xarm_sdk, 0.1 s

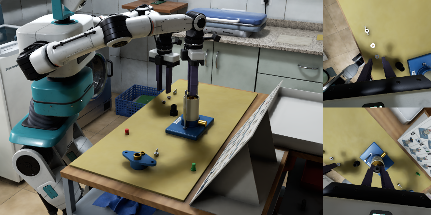R 562 -56 166, 0 0 -100, 30 -95 0, 24. L 428 153 79, 0 0 -100, 87 -49 0, 36. Base. Camera 636 -1382 713, -13 90 -42, 99 14 1
right.set_servo_cartesian([561.9, -55.9, 166.0, -179.9, 0.2, 17.3])
right.set_gripper_position(162)
left.set_servo_cartesian([428.3, 153.3, 79.1, -179.9, 0.0, 60.4])
left.set_gripper_position(239)
base.move(0.0, 0.0, 0.0)

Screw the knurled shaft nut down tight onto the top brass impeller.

right.set_servo_cartesian([561.8, -55.7, 166.2, -179.9, 0.1, -9.4])
right.set_gripper_position(2)
left.set_servo_cartesian([428.3, 153.5, 79.1, -179.9, 0.0, 60.4])
base.move(0.0, -0.1, 0.0)
